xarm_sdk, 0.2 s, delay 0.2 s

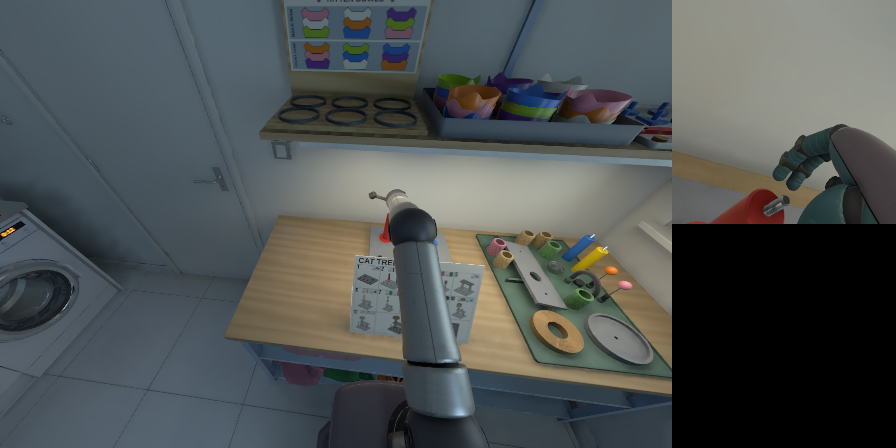R 836 -21 174, 12 -5 -99, 93 -35 14, 47, tips 12 14 125, 24 76 125, 6 76 125, -10 41 66, -22 40 59. Base. Camera 26 162 862, 72 8 -69, 11 -99 0
arm.set_servo_cartesian([835.7, -21.4, 173.9, 172.2, 0.4, 69.2])
arm.set_gripper_position(416)
arm.move_thumb(12.5, 14.5, 124.7)
arm.move_index(23.7, 76.4, 125.2)
arm.move_middle(6.4, 76.4, 125.1)
arm.move_ring(-10.0, 40.6, 65.7)
arm.move_little(-22.0, 39.9, 58.8)
base.move(0.0, 0.0, 0.0)

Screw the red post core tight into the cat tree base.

arm.set_servo_cartesian([832.1, 28.0, 173.4, 172.0, -0.1, 83.9])
arm.set_gripper_position(372)
arm.move_thumb(17.6, 19.9, 123.8)
arm.move_index(23.6, 76.3, 125.2)
arm.move_middle(6.4, 76.3, 125.1)
arm.move_ring(-9.9, 40.5, 65.1)
arm.move_little(-21.0, 38.8, 59.6)
base.move(0.0, -0.2, 0.0)
